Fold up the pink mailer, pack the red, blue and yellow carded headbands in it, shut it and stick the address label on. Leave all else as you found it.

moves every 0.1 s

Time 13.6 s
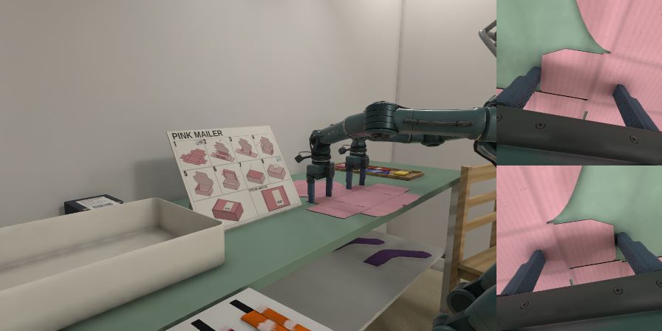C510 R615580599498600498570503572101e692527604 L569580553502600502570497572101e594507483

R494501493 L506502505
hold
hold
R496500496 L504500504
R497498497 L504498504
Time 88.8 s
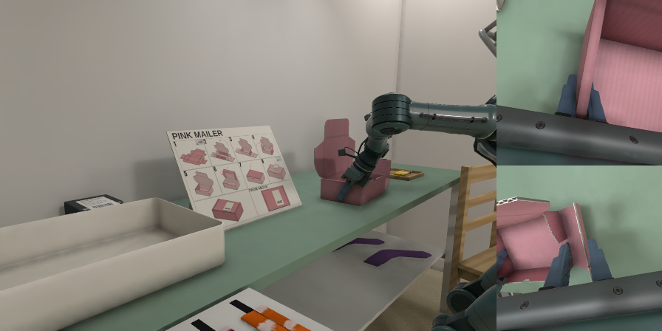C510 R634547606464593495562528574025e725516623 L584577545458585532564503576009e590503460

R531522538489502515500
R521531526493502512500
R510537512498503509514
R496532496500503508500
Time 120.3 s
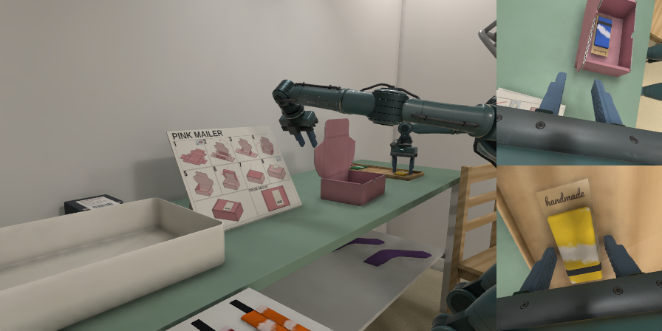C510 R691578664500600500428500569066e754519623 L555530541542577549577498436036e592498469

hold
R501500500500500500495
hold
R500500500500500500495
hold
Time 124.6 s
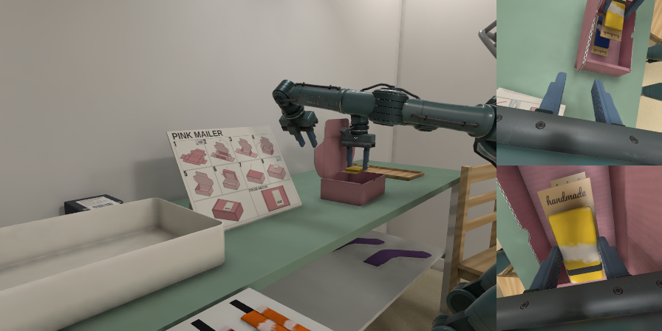C510 R607556571500600500423500564049e679511593 L555530540542577549577498436036e592498469

R492547491
R499539499
R500522501
R500509501
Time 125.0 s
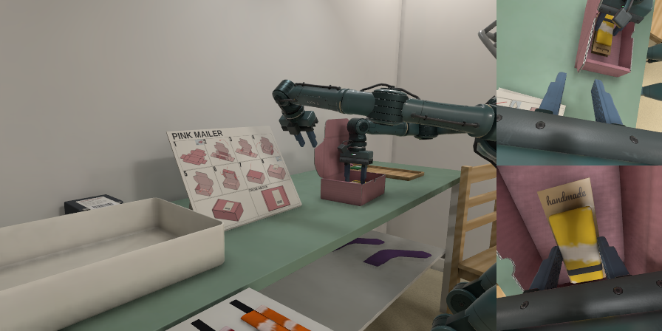C510 R605571568500600500423500564049e678518590 L555530541542577549577498436036e592498469

R501505501
hold
R500501500
hold
hold
R500500500500500500517
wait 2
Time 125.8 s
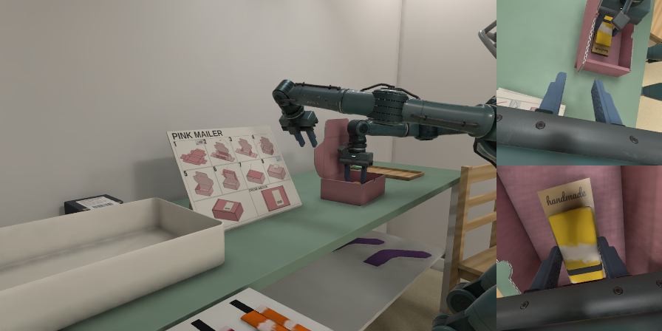C510 R605572568500600500423500564049e678519590 L555530541542577549577498436036e592498469

hold
hold
hold
hold
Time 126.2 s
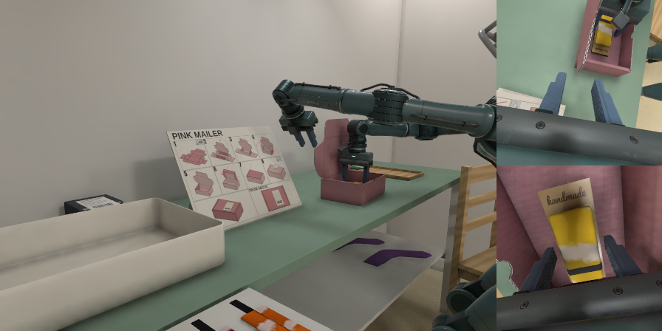C510 R605572568500600500423500564066e678519590 L555530541542577549577498436036e592498469

hold
R500496500
R501478499
R502459500e499476503
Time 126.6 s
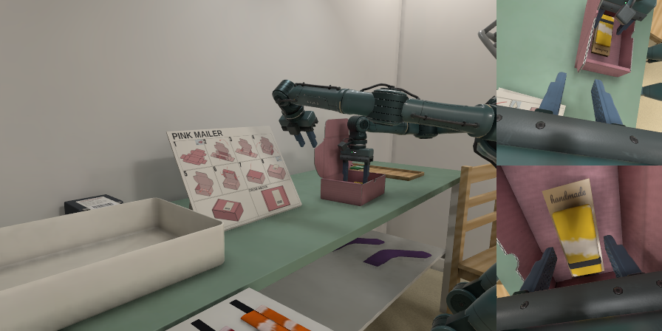C510 R605566568500600500423500564066e678518590 L555530541542577549577498436036e592498469

R507450504499500501500
R513453511496500503500
R521462521491500506500
R527470529487500510495
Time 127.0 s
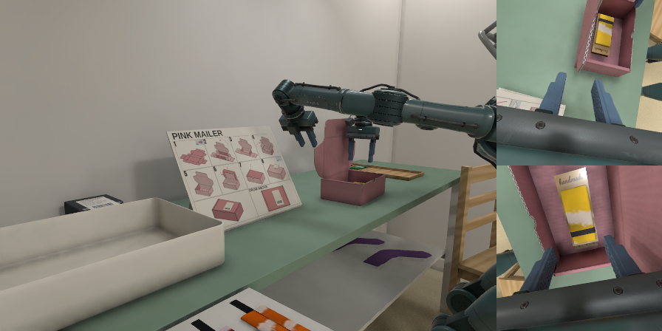C510 R612547575493599491423500564065e684509599 L555529540542576549577498436036e592499469

R531475533485500512500
R531477535485500512495
R527479538485500511500
R521481542485500511495e541509521 L500501501500500500496
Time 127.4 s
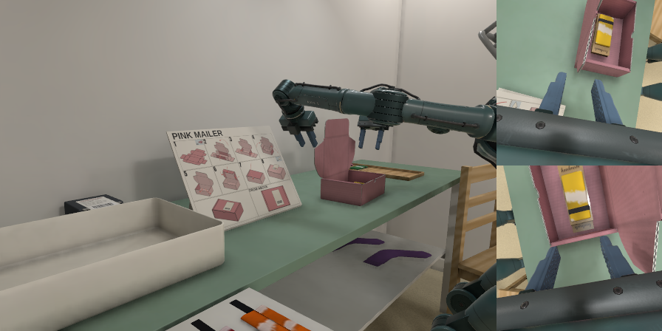C510 R624538590476592470423501564052e705514615 L555529541542576549577498436036e592499469

R511484546485500512500e532507514 L501504503
R501487548486500512495 L503506505501500501500
R485493544487500510500 L503508505
R473499536490501508495 L503509506501500501500
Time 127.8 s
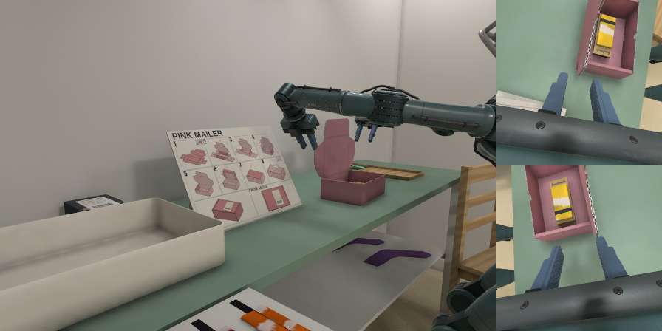C510 R621533610462579452423502564042e712516618 L557532543541577549577499436032e591499468

R474512513495500504500 L508517511
R481522493499500501495 L513524515
R485525485 L514524515500500500497
R488521486500501500495 L512520513
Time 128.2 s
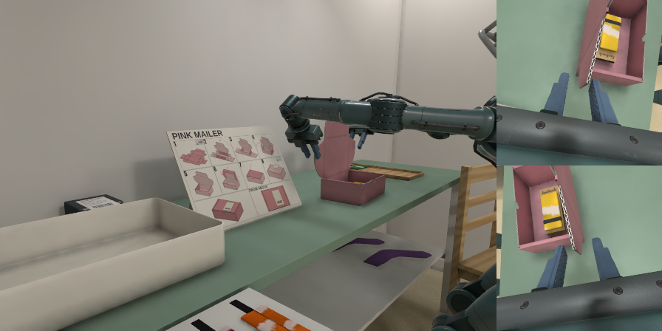C510 R613541608460577449423502564032e705519615 L561541549541577549577500436029e591503467

R492515490 L508514509e500504500
R495510493 L505509505e500501500
L502504502e500499500
L501502501
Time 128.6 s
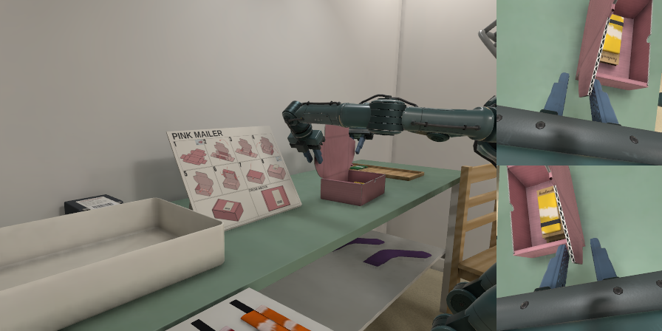C510 R612545605460576449423502564031e704522614 L563545551541577549577500436029e591504468

hold
R500500500500500500495 L500499500500500500495
R500500500
L500500500500500500495
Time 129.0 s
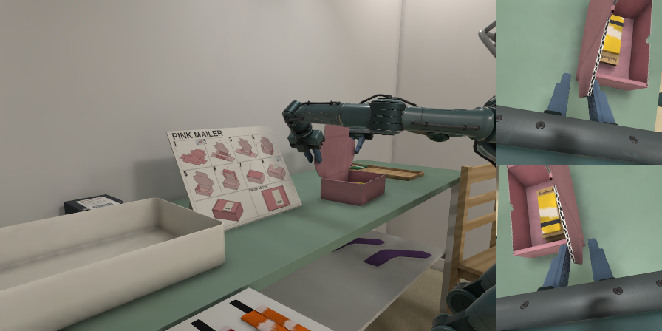C510 R612545605460577450423502564026e704522614 L563545551541577549577500436022e591504468

R500500500500500500495 L500500500500500500495
L500500500500500500495
R500500500500500500495 L500500500500500500495
L500500500500500500495
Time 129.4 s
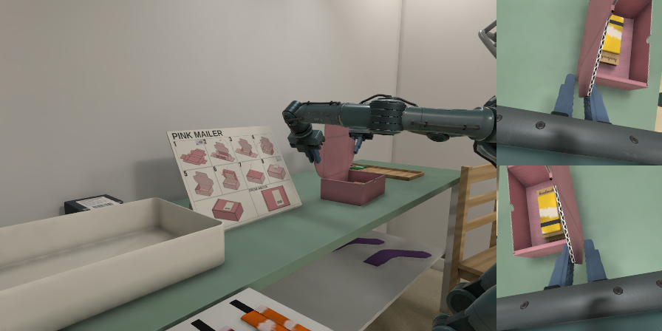C510 R612545605460577450423502564016e704522614 L563545551541577549577500436012e591504468

R500500500500500500495 L500500500500500500496
L500500500500500500497
R500500500500500500497 L500500500500500500497
L500501500500500500497
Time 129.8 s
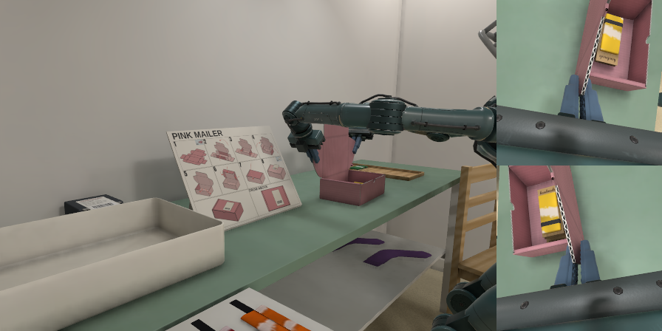C510 R612545605460577450423502564006e704522614 L563545551541577549577500436003e591504468

R500500500500500500497
hold
hold
L500501500500500500497
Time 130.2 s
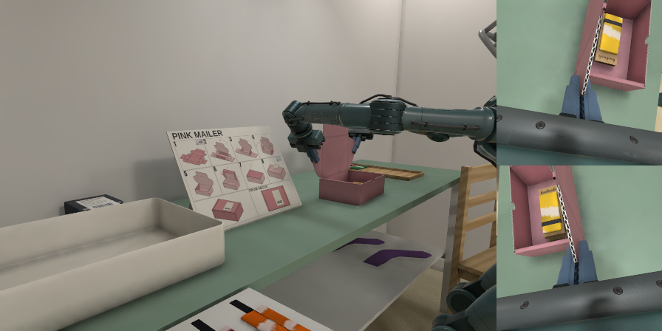C510 R612545605460577450423502564002e704522614 L563545551541577549577500436002e591504468

hold
hold
R503500497501511500500 L503501497500489500505
R506500494501524500500e533506515 L507501495499476500500
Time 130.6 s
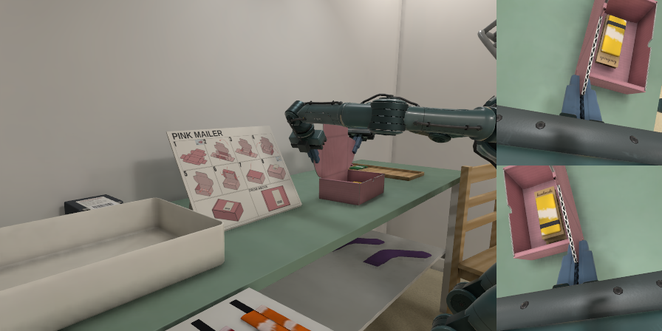C510 R612545605454577455431502573002e707523615 L564545550535577554584500445002e590504464

R508500489500533500500 L512501493499467501500
R507500487500537499500 L514501494499463501500e506485451
R505500486500536499500 L514501497499464501500e508479465
R503501487500532499500e505503501 L513501499499467500500e507479481
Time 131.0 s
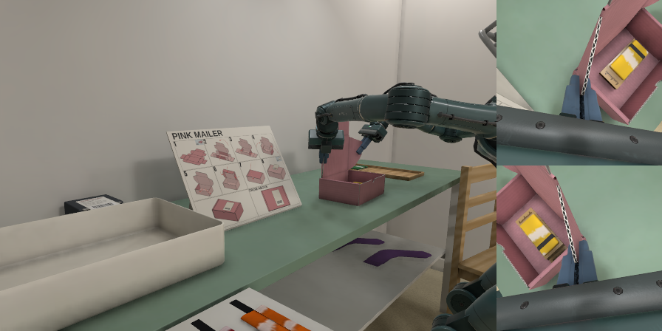C510 R616545600438577484476501597002e721524620 L569545548503577564600501495002e593498444

R501500488500530498500e492511495 L513501500499470500500e507477491
R499500488500529498500e484510493 L512501501499471500500e505477500
R498501488500529498500 L512501503498471500500e502483509
R497501488500529499500 L511501504499472500500e499493515
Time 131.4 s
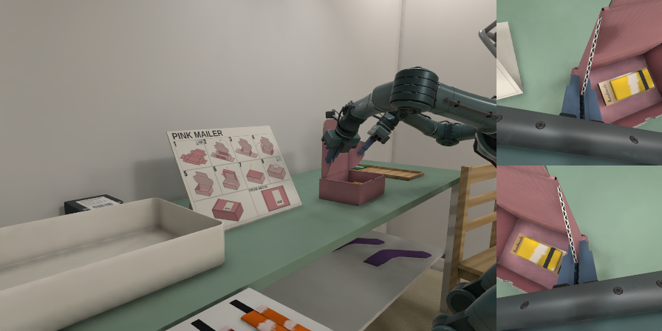C510 R616545595437577513520501598002e716527618 L574544549475577558592501538002e595490442

R495500488500531499500 L511501506499470500500e497496523
R494500487500532498500 L511501507499468500500e497492534
R493500489500530498500 L509500508499470500500e499489538
R494501491499523499500 L506501507499476500500e501490535
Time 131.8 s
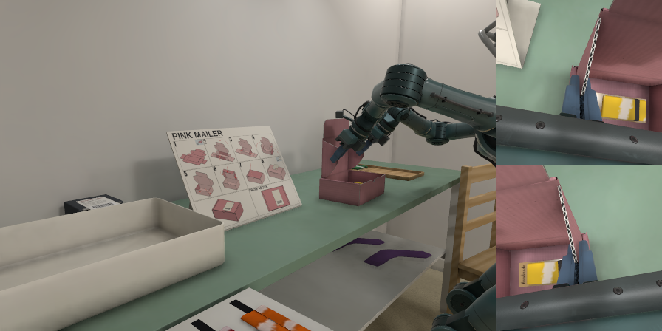C510 R614544591450577539562500579002e702526612 L579544551452577542567501575002e594486454

R498503493502514503500 L505503504502485503500
R503506493507506507500 L506506498507494508500
R506509492511501512500 L508509494510499513500
R508512492513499515500 L509512493513500516500
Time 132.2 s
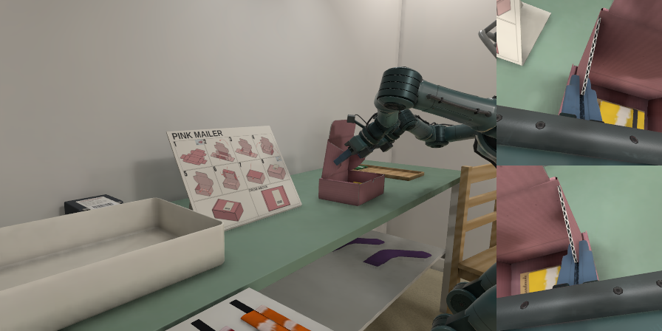C510 R615547588443563552569501573002e700528609 L581547550438564546559500581002e593488458

R508515492515499516500e512523500 L509514493514500518500
R508517492516499517500 L509515494515500518500
R507518493516499518500 L508516495515500518500
R506519494516499517500 L507516496515501518500
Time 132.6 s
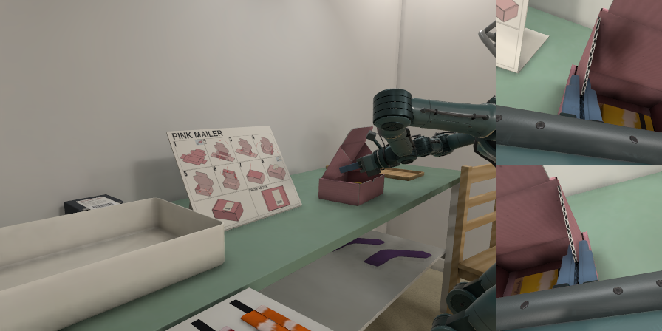C510 R619553585429531563567504574002e705538609 L585553547424532557559498581002e591500459

R505518495514500515500e504516495 L505515497513501517500e498542508
R504517496512500513500e502513495 L504513499512500515500e500543505
R502513497508500508500e501509496 L502509500508500510500e501531502
L501504500
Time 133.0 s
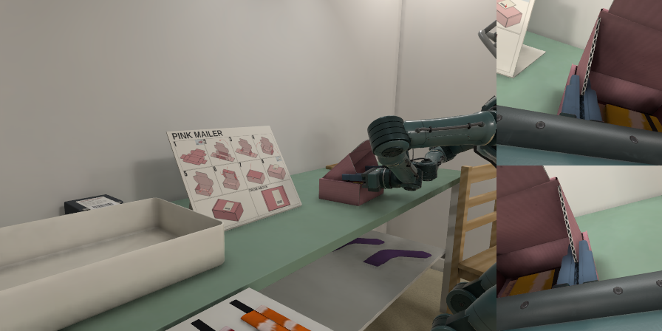C510 R620557584426507567567505574002e706543608 L586558546421508560560496580002e590516461

R500504498500500499500
hold
hold
R499504499500499498518
hold
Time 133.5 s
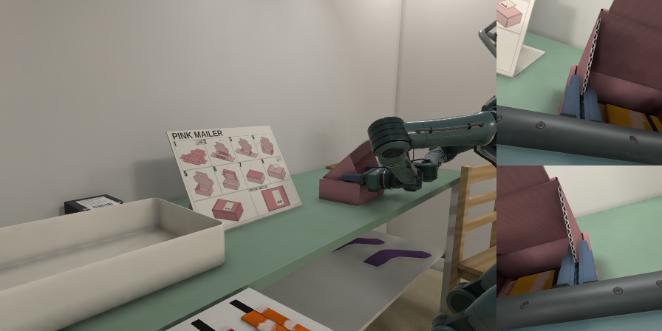C510 R620557584426507567567505574003e706543607 L586558546421508560560497580002e590517461

L500500502
hold
R500500501
R504499497
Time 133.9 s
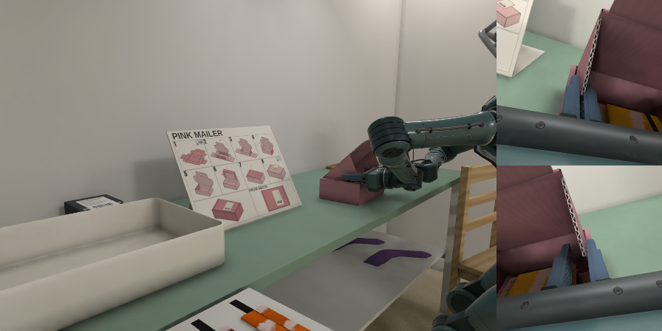C510 R620558583425509566566504575020e706544607 L587558546421509561561497580002e590517461

R510497491
R519496482
R528494474
R531491483e510513498
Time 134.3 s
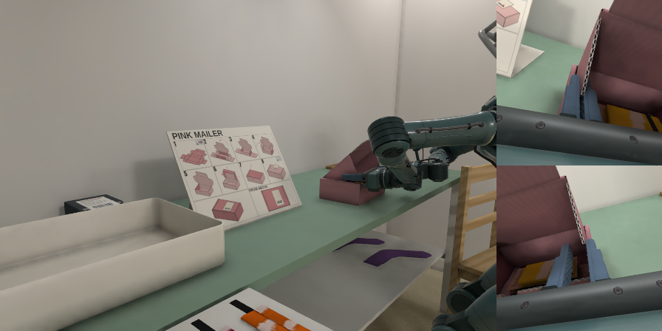C510 R628556577425509566566504575020e707546606 L587558547421509561561497579002e590517461

R530487504e526512506
R523481521501496493500e537495520
R514474525504488482500
R502470523506482475500
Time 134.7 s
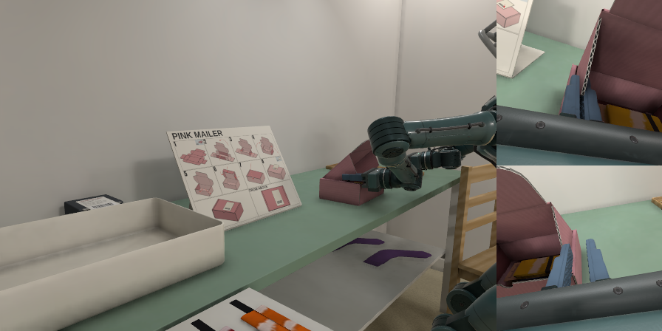C510 R638548582422517560560494580020e720543614 L586558547421509561561497579002e590516461

R493470520506480472500
R487469518506480471500
R486469517505480471500
R485469515505479471500e504446506
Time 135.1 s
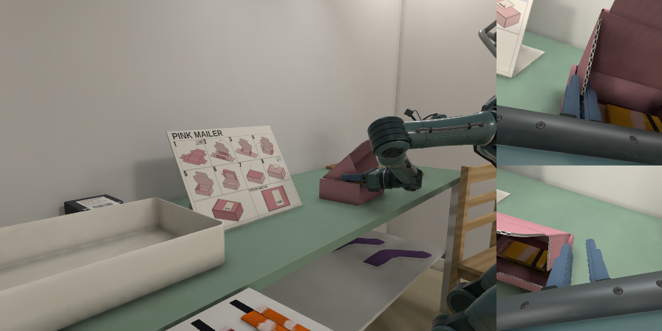C510 R633535590420546539525466591020e729520623 L587558547421509561561497579002e590517461

R483468514505479471500
R480471505505478470538
R479479489506478470500
R479486475506478470500
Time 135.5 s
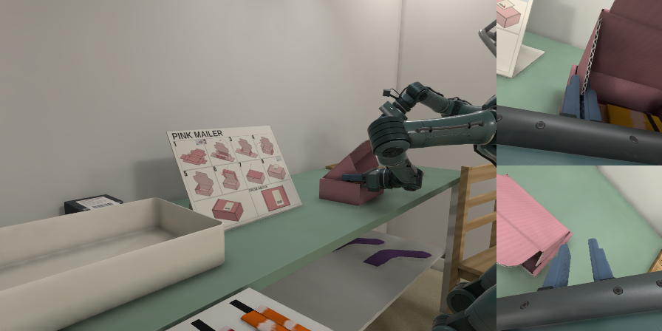C510 R625523592437575522479457588031e720501621 L587558547421509560560497580002e590516461

R481494467506478470500
R482499464507478470500
R483501463507478470500
R483500463505482475500
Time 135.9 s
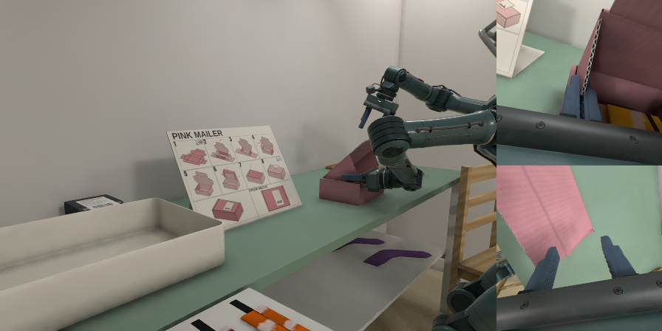C510 R617522577470594515435469569058e696490607 L587558547421509560561497580002e590516461

R484499464503490486500
R487500471
R493501486501500499500
R498500498500500500500
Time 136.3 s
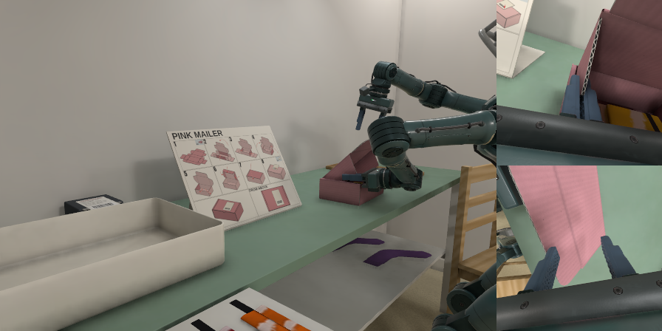C510 R612521565482597516426476562058e685488595 L586558546421509560561497580002e590516461

R499500501
hold
R500507499
R501520498499501498500e500508502
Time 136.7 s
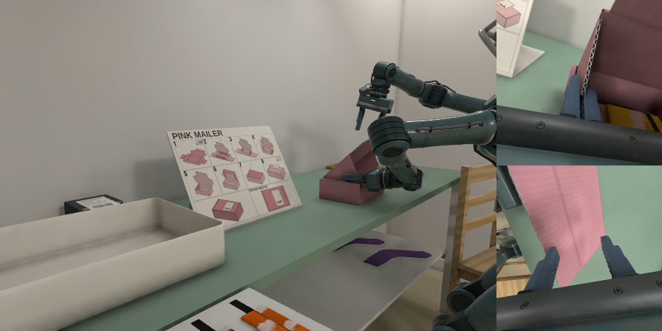C510 R612522565482597515425476562058e685488595 L586558546421509560560497580002e590516461

R502528497497501496504e498513502
R503526496495500494500e498514502
R504523496493500493500
R502523498493500492500
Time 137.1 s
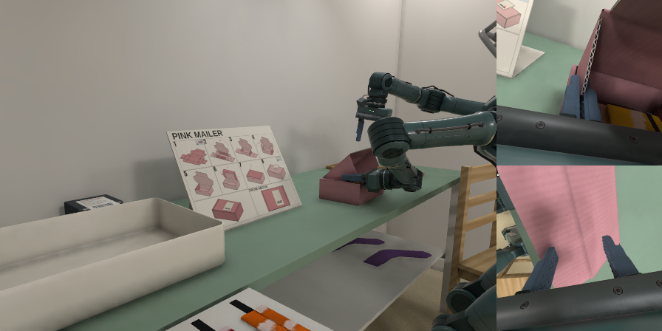C510 R614532563490599509424487564062e684493595 L586558546421508561561497580002e590517461

R500523500492500491506
R497522502491500490500
R497520502493500492500
R495517504499500498500
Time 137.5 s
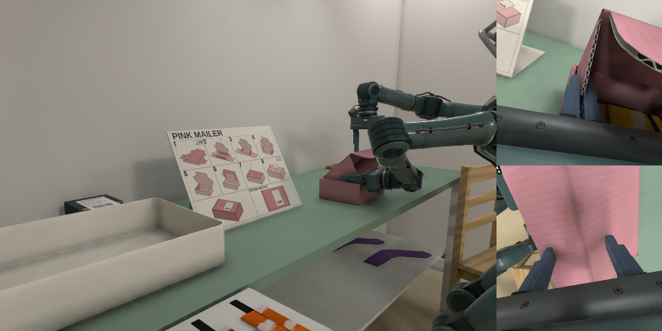C510 R613540563504600497424505564069e680499593 L586558546421508560560497580002e590517461

R495513505504500505495
R495510504508500510500
R495508505512500514495
R495507504514500515500e509495510
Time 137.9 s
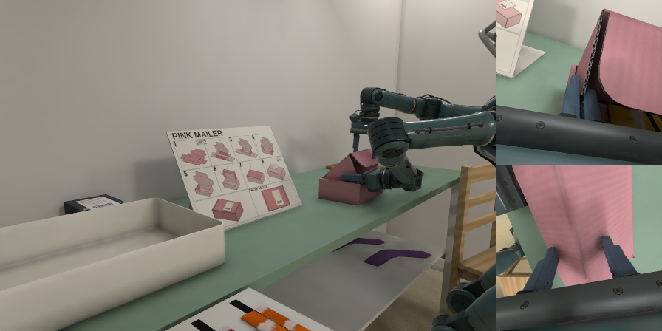C510 R611544565492599506424490564059e682500596 L586558546420509560560497580002e590517461

R494505505514501516495e509493509
R493504506514500517500
R493502507514500517495
R494501505512500515500
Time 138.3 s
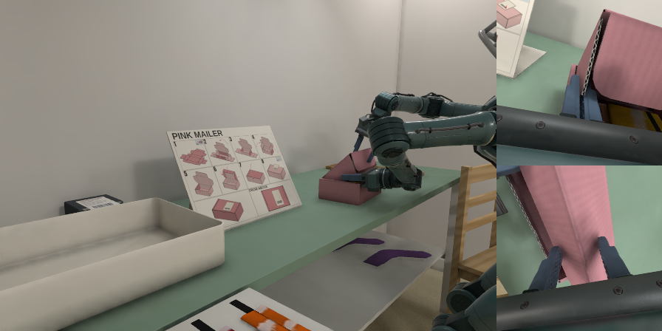C510 R609545567469592526430460559050e686498599 L586558546420509559560498580002e590517461

R495500504511500512495
R495500504509500510500
R496499503506500508495
hold
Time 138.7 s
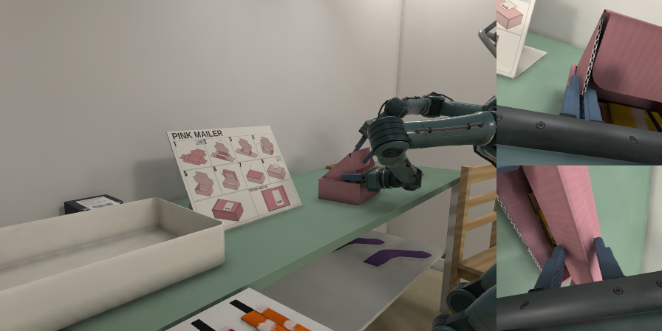C510 R608545568457583536437444553040e687497600 L586558546420509559559498581003e590517462

R498500502502501502495
R498500501501501501500
R499500500500500500495
hold
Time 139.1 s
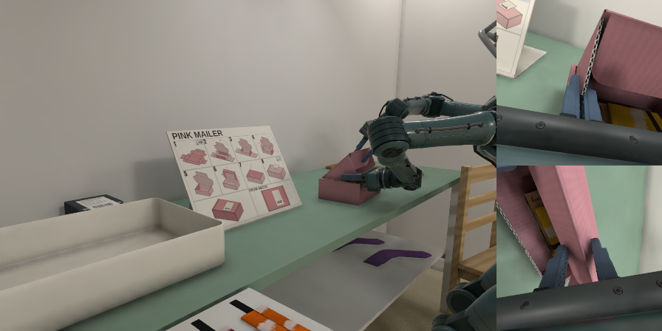C510 R607545568456582537438442552032e687497600 L586558547420509559559498580003e590517462

R499500500500500501495
hold
R499501500500500500495
hold
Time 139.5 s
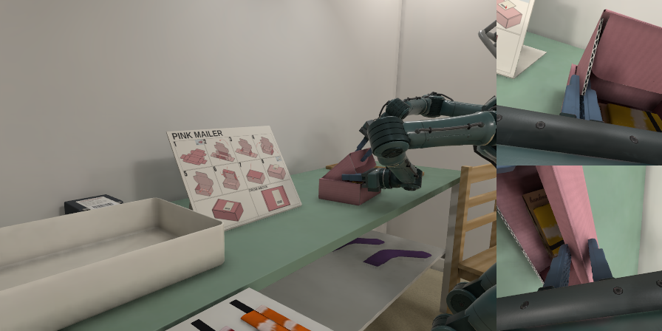C510 R607545568455581538438441552025e687497600 L586558546420509559560498580002e590517461

R499501500499500500495 L501500500
L501500500501501500516
hold
hold
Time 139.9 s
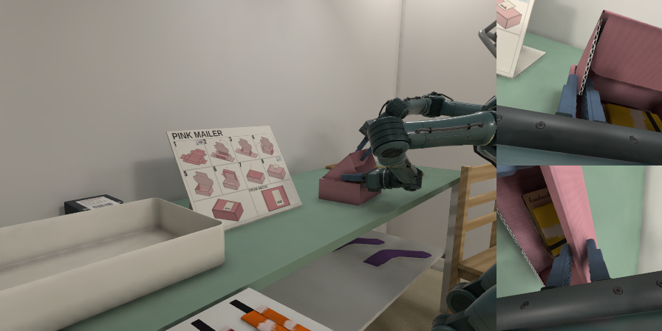C510 R607545569455581538438441552021e687497600 L586558547420509560560498580013e590517461

hold
L502500498
L507498494e501508493
R500503500499500499504 L513496489e501511489
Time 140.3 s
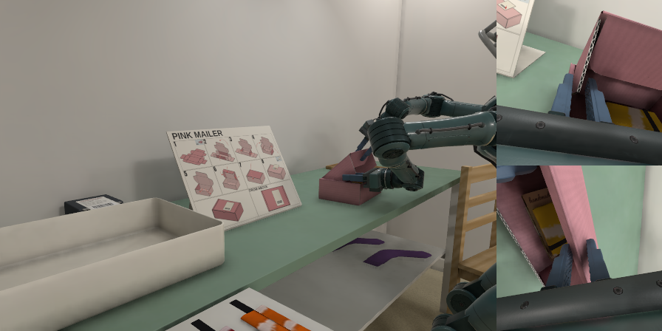C510 R607545569455581538438441552021e687497600 L588558545421509560560497580018e591518460

R500504500497498497500 L520495483e501510490
R500504500496497496500 L525493479e502512489
R502506499 L527492478e504519487
R504510497501500501504 L516491477498501500500
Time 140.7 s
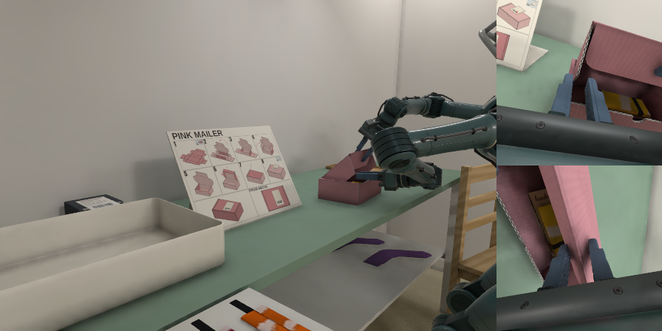C510 R608546568457584534434445552026e687498601 L598555537421509560560497580018e592524455

R506513496504500504500 L491489477492503501500
R506513496506500507500 L469487477486506502508
R506515496506500508500 L460487475483507502500
R505515496506500507503e499503500 L460489472482508501500
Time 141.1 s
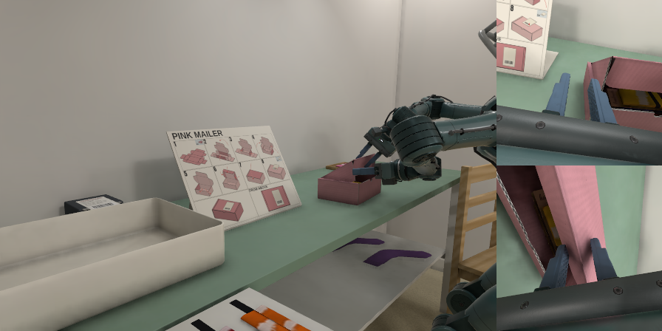C510 R610550566449576540440435548032e687500601 L589550527425519563566512574026e596514430

R504514497505501506500 L461491470481508501500
R504512497501501500509 L462493467481508501500
R506509496492500490500 L464496464481508501500
R506505495485500483512 L466498463482508502500
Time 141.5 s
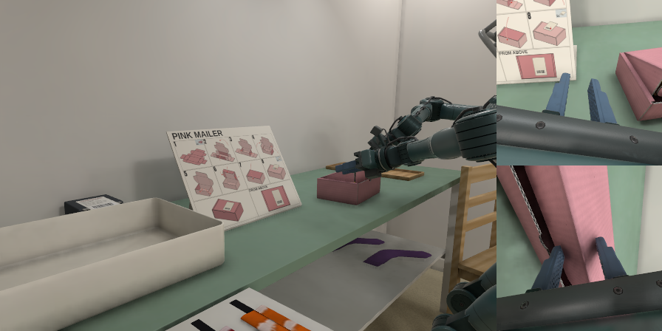C510 R612555565450577540440436548045e687501601 L573547512432536564573532560026e614511404

R507505494482500479500 L467499462482508502500
R508505493482500478512 L466500462481508501500e524508481
R508506493483500479500 L466500462481508501500
R507507494484500481500 L466499461481508502500
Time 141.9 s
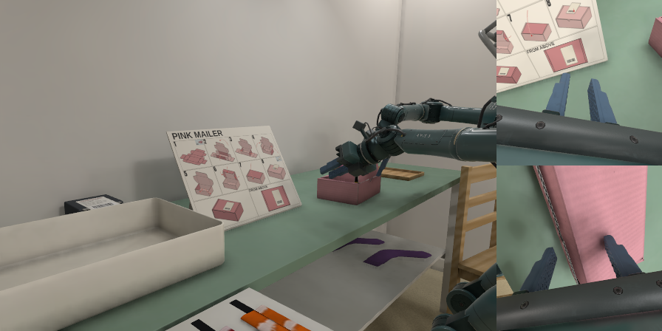C510 R615557562478596518425471560066e686504601 L558546495438552560579546541026e625514395

R505508495486499483500 L468500461481508501500
R504509497488499486500 L468500462481508501500
R502510498492500490500 L467500462481509501500
R502512499496500494500 L467500462481509502500
